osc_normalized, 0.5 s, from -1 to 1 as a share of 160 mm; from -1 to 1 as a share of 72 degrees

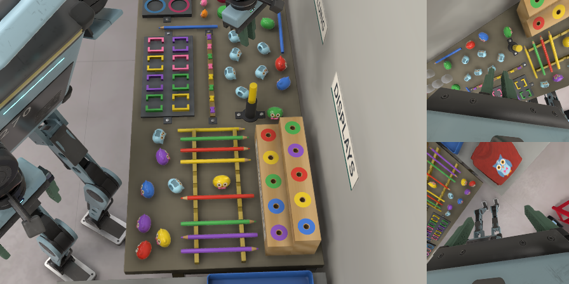R 370 -224 397, 0 0 -100, 0 -100 0, 110. L 381 464 234, 12 7 -99, -9 -99 -8, 17. Camera 810 -339 1206, -29 44 -85, 83 56 0

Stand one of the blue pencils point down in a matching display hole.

[0.000, 0.000, 0.000, 0.000, 0.000, 0.000, -1.00, -0.066, 0.622, -0.406, -0.080, -0.082, 0.684, 0.70]
